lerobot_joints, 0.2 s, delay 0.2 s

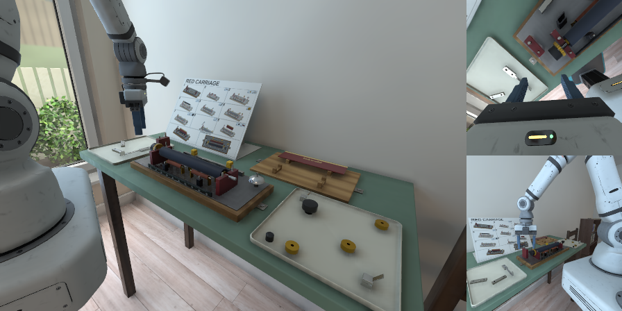R joints -49 17 124 0 40 71, 331 314 124, 0 -1 -100, -37 -93 0, 69. Torso joints 467. Base. Camera 179 -402 307, 55 75 -37, 81 -58 4
{"j1.pos": -49.2, "j2.pos": 16.8, "j3.pos": 123.9, "j4.pos": -0.3, "j5.pos": 39.6, "j6.pos": 70.9, "grip.pos": 62, "t1.pos": 467.2, "forward.pos": 0.0, "left.pos": 0.0, "turn_left.pos": 0.0}

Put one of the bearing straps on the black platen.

{"j1.pos": -59.9, "j2.pos": 24.5, "j3.pos": 114.6, "j4.pos": 0.7, "j5.pos": 41.0, "j6.pos": 56.7, "grip.pos": 62, "t1.pos": 467.2, "forward.pos": 0.0, "left.pos": 0.0, "turn_left.pos": 0.0}
